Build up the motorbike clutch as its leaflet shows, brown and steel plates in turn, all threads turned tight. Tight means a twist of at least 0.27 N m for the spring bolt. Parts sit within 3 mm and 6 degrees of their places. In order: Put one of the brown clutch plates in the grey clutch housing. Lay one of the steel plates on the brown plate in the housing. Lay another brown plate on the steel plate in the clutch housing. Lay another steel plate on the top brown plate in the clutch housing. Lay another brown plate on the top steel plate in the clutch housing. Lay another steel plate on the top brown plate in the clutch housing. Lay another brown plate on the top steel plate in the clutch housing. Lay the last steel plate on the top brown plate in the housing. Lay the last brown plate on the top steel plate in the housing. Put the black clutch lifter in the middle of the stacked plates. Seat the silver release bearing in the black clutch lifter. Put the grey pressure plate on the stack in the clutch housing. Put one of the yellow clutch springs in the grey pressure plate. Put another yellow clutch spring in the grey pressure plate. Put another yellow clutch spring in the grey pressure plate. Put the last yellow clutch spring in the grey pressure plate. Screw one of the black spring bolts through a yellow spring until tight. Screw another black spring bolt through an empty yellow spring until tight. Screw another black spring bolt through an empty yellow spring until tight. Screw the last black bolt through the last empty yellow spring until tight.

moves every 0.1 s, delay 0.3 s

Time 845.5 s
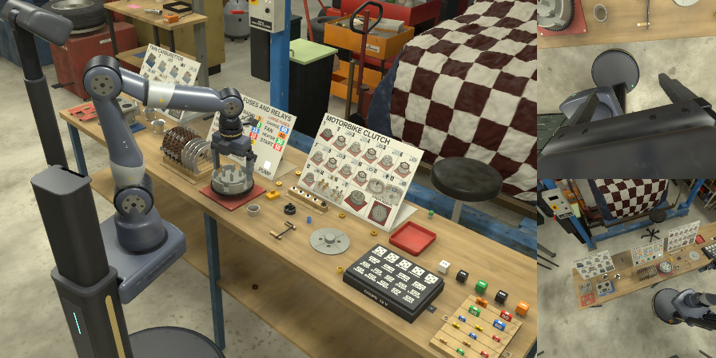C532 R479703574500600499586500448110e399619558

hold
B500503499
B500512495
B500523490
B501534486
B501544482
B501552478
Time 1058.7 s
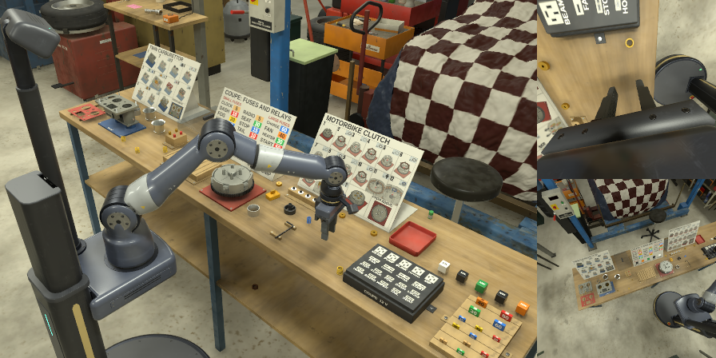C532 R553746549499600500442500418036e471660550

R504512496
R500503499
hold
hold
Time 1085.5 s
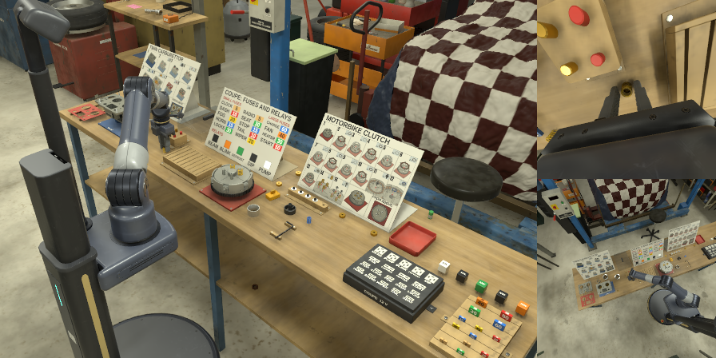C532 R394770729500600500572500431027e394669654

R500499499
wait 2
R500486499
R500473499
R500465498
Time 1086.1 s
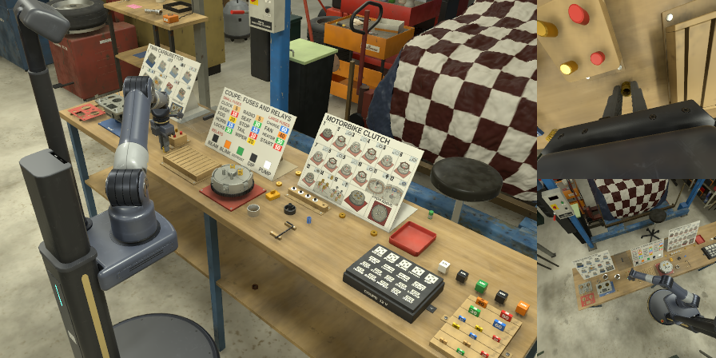C532 R394770728500600500572500431018e394669654

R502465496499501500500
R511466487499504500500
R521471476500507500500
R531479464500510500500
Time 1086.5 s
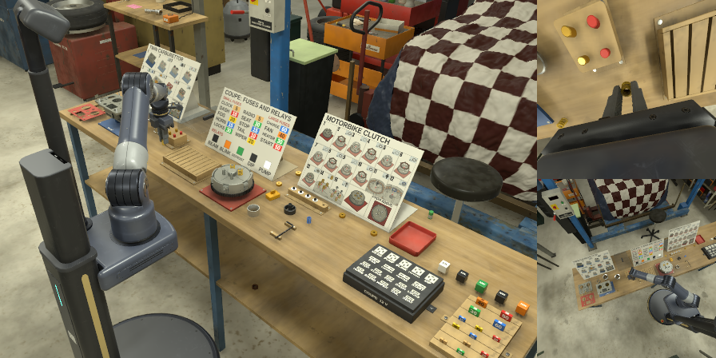C532 R394759728500600501572500431019e394664651

R538488457500512500500
R540493455499512500500
R540493454499513499500
R540492453499513499500
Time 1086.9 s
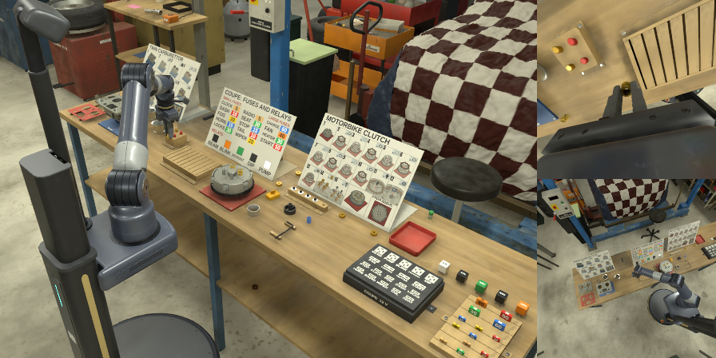C532 R405748716500600500563500422018e399653642

R540492454499513500500
R540493455500513500500
R540493455500513500500
R540493454499513499500
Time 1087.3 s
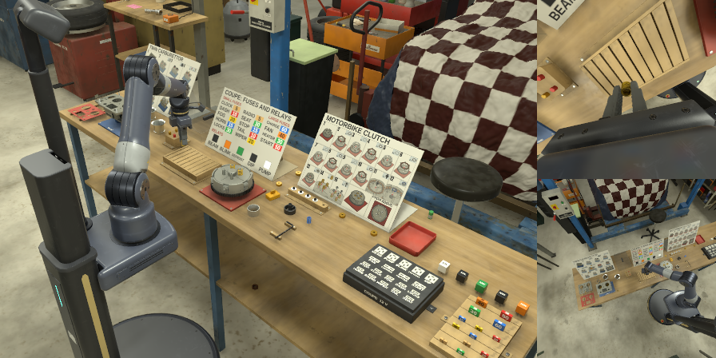C532 R423745696500600500546500411018e406642628

R541493454499513499500
R540492455499513500500
R540492455499513500500
R540493455500512499500
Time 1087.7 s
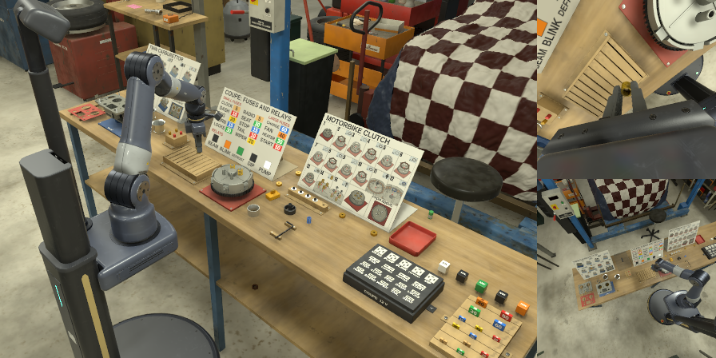C532 R438743679500600500530500405018e411635615

R538495458500511499500
R528503469499509499500
R516511483499505500500
R506509493499502500500
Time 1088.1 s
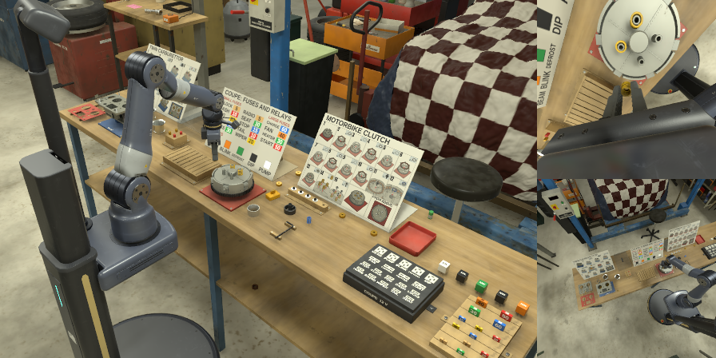C532 R458739657500600500509500400018e415631603

hold
hold
hold
hold
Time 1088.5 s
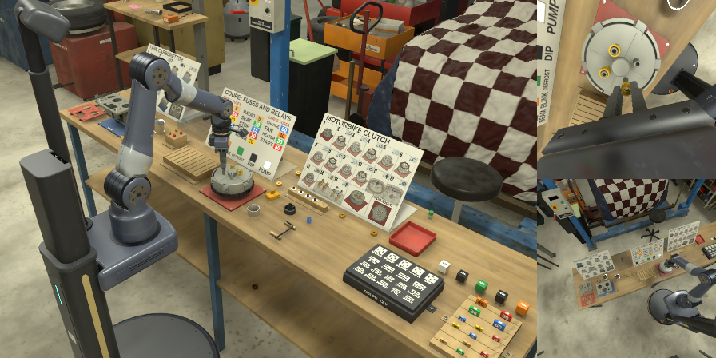C532 R464743650500600498501498400018e419632601

hold
R500500500
hold
hold
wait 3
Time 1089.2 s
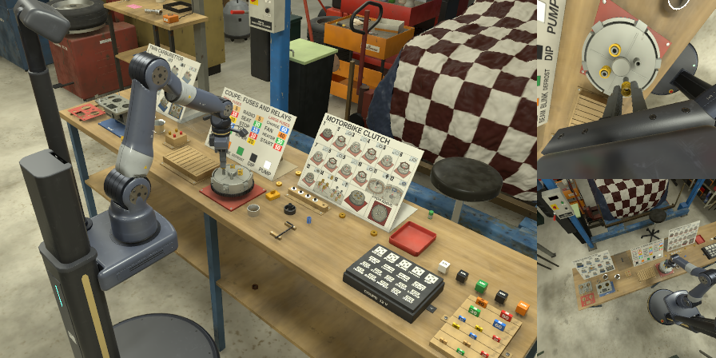C532 R464743650500600498502498400018e419632602

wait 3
R501501500
R501502500500500501500
R500504500500500502500
R500505500
R500505500
R500504499
R500505499
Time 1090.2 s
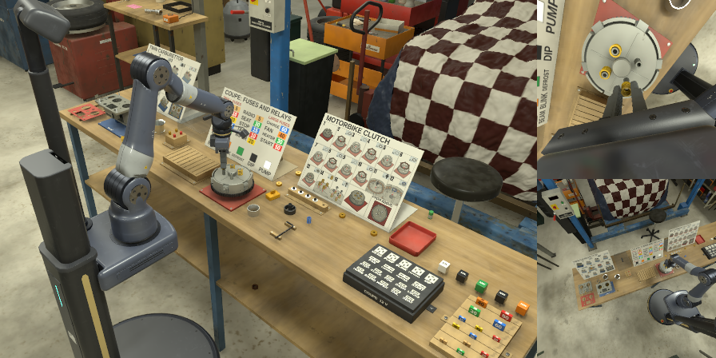C532 R464744650499600498502498400018e420632603

R500505499
R500505499
R500505499
R500505499
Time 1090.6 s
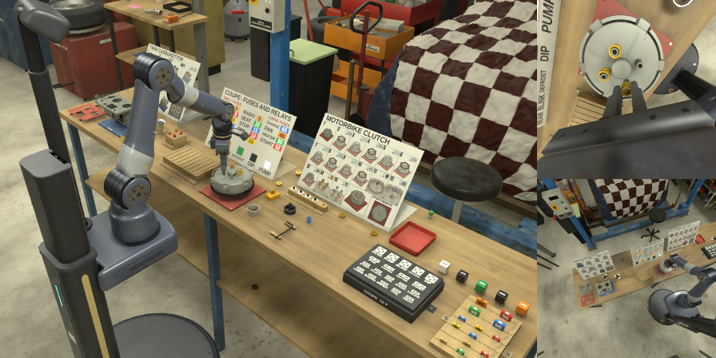C532 R464746650498600498502498400018e421633604

R500505499
R500504499
R500504500
R501504500
